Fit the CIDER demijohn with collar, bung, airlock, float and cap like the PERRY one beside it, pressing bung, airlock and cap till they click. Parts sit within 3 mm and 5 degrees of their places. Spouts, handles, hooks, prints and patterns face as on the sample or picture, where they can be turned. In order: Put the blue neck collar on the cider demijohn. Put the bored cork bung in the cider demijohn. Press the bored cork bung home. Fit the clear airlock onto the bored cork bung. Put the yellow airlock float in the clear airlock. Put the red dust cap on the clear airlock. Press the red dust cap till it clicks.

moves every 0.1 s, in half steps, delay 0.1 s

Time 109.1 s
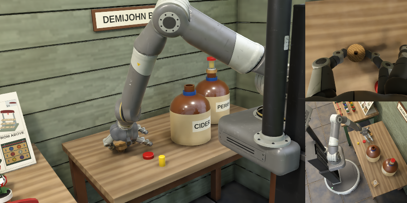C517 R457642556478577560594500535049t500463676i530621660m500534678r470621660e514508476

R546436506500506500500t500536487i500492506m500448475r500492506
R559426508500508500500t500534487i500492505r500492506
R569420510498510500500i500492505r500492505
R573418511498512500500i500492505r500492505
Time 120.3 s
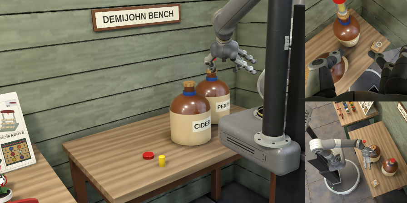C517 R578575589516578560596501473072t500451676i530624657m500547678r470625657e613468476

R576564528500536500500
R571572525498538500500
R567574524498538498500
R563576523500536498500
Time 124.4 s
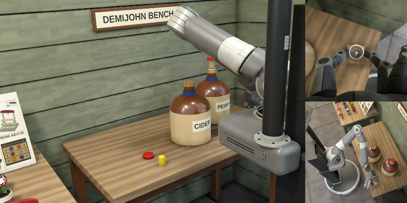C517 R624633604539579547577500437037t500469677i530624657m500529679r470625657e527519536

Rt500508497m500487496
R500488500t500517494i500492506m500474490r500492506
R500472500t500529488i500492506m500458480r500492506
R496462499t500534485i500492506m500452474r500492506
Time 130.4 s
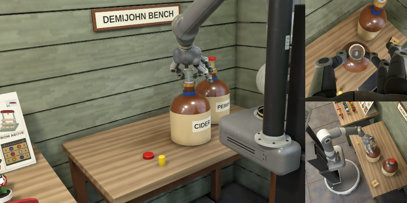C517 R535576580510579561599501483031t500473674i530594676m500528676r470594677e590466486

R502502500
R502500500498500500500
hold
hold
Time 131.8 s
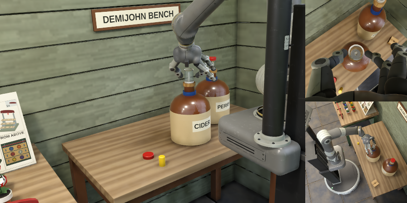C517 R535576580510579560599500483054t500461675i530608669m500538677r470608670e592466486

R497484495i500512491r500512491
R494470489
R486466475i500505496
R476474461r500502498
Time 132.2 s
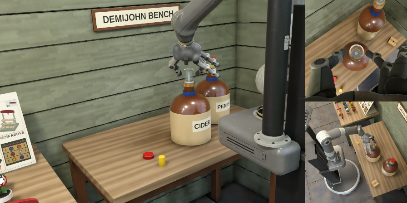C517 R534572579510579560599500483057t500459676i530623658m500539678r470623659e595466486

R465498445
R457522432500498500500
R456542427
R458554428498496500500
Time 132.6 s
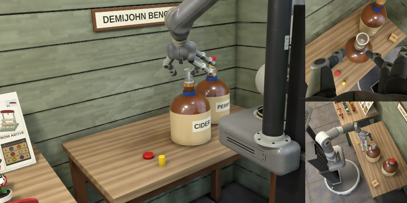C517 R527571567509579560599501484057t500459676i530625657m500539678r470624657e596466485

R457562430498496500500
R459566432
R461568434498496500500
R463568435
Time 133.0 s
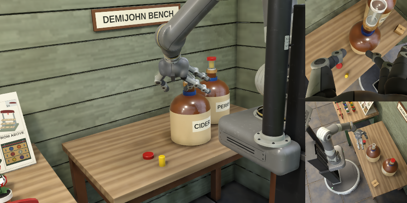C517 R518584552509579560599500485057t500459676i530625657m500539678r470625657e583466483

R464570437500496500500
R464572439500496500500e421518466
R466576441498496502500
R468576442498496502500
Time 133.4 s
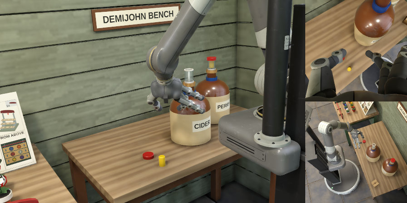C517 R509600538508579561599500488057t500459676i530625657m500539678r470625657e566470478

R467578444498496500500
R467578447498496500500
R472574452
R478564462498498502500
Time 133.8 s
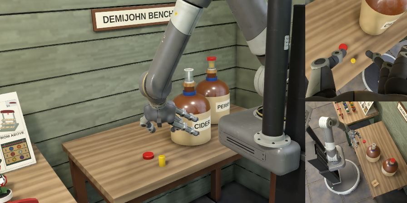C517 R502617525506579561600499490057t500459676i530625657m500539678r470625657e547478469

R482548473
R489534484
R495516493
hold
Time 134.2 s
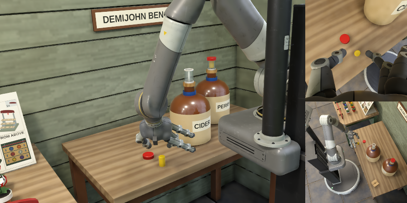C517 R498629519506580560600500491057t500459676i530625657m500539678r470625657e537485464

hold
hold
R509500493500498500500e506498489
R517500487
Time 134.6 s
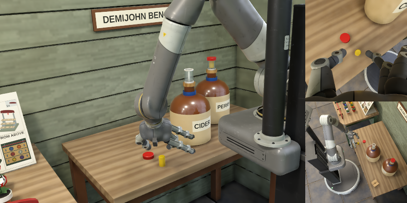C517 R498629518505580560600500491057t500459676i530625657m500539678r470625657e537486464

R512498490
R504500499
hold
hold
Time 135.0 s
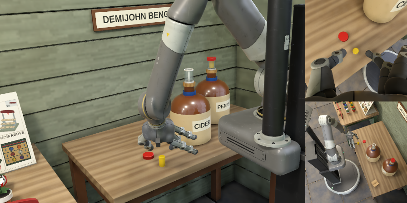C517 R500629517505580560600500492057t500459676i530625657m500539678r470625657e538485462

R502508502t500504500m500496500
R501518506t500505500m500495500
R501528508t500505500m500495500
R501534508t500505500m500495500
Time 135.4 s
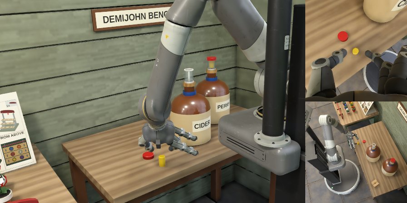C517 R500631517505580560600500492052t500461676i530625657m500536678r470625657e536487461

R500538510t500506500m500495500
R500538510t500506500m500495500
R501530508t500506500m500495500
R501520506t500506500m500495500
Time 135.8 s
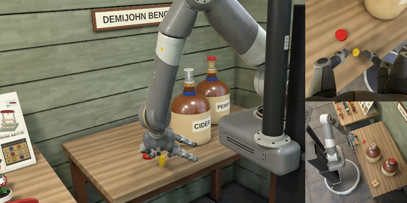C517 R500639519505580560600500492040t500467676i530625657m500531678r470625657e529493459

R502510502t500506500m500495500
Rt500505500m500495500
Rt500505500m500495500
Rt500505500m500495500
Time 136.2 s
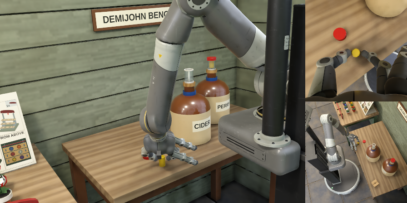C517 R500642520505580560600500492028t500473676i530625657m500525678r470625657e527495458

Rt500505500m500495500
Rt500502500m500499500
Rt500503499i500499500m500496499r500499501
Rt500505498i500496503m500491497r500493506
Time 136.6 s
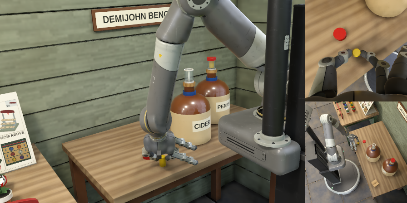C517 R500642520505580560600500492022t500477676i530625657m500522678r470625657e527495458

R500498500t500508497i500493506m500487495
R502484502t500509497i500492506m500486495r500492506
R505464509t500510497i500492506m500485495r500492506
R513444520i500492506r500492506
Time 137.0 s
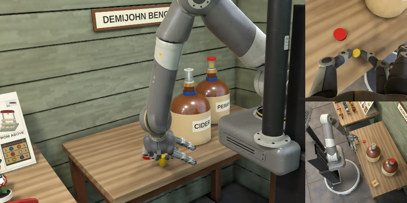C517 R500641520505580560600500492019t500478676i530618662m500520678r470618663e528494459

R521430532i500492505r500492505
R525420543i500492505r500492505
R530416550i500492505m500484494r500492505
R532414550i500492505r500492505
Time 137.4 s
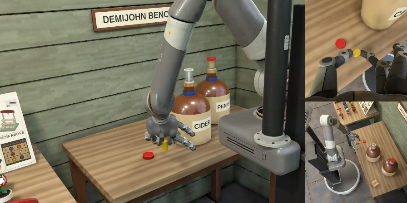C517 R504626527504580560600500492019t500479676i530608669m500521678r470608669e541482467

R532414550i500492505r500492505
R531414554
R531416554
R531418554
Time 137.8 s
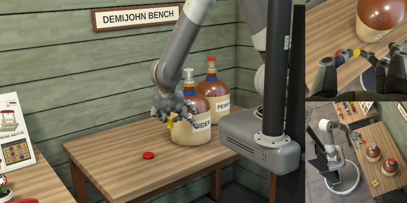C517 R511607538504580560600500493019t500479676i530599675m500521678r470599675e562471477

R531418554
R531416556
R531418556
R533418556
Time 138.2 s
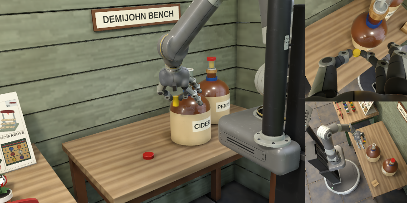C517 R518588550504580560600500493019t500479676i530598675m500521678r470598675e584466483

R532418558e575502515
R532420558e566504516
R530424558
R529430556502502500500
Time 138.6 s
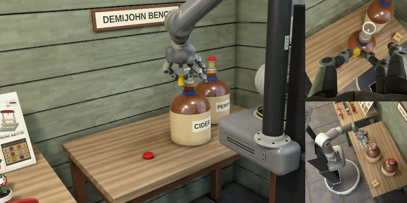C517 R526570563504580559600500493019t500479676i530598675m500521678r470598675e601466486

R526440551
R519458542
R513476531
R505490515
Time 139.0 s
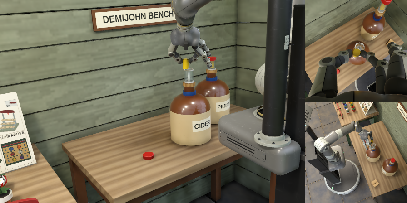C517 R531557574504580560600501492019t500479676i530598675m500521678r470598675e609467487

hold
R500500500
hold
R502500498
R509500493
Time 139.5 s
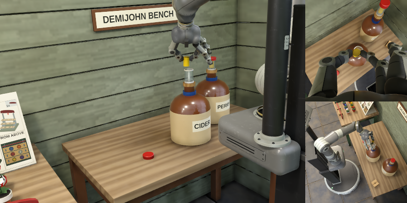C517 R532556576505580560600500492019t500479676i530598675m500521678r470598675e609467487

R514500488
R512500492
hold
hold
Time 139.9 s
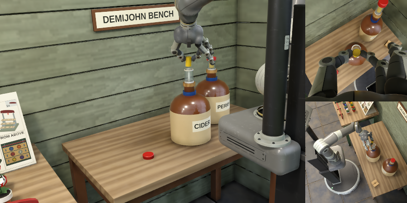C517 R534556574504580560600501492019t500479676i530598675m500521678r470598675e612468487

hold
R500500510
R501502520
R500506522
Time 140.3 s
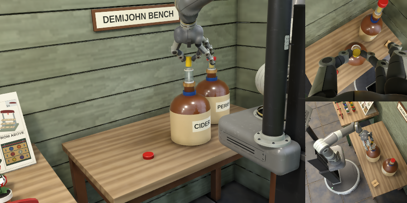C517 R534556575505580560600500492019t500479676i530598675m500521678r470598675e612468487

R503508519
R502510513
R501512506
R500512502
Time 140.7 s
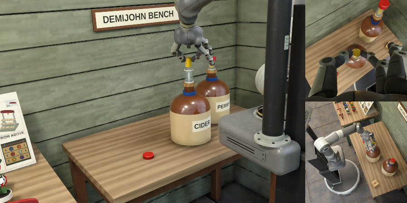C517 R535558579505580560600500492019t500479676i530598675m500521678r470598675e608467487

R500514500
R500516500
R500518500
R500518500
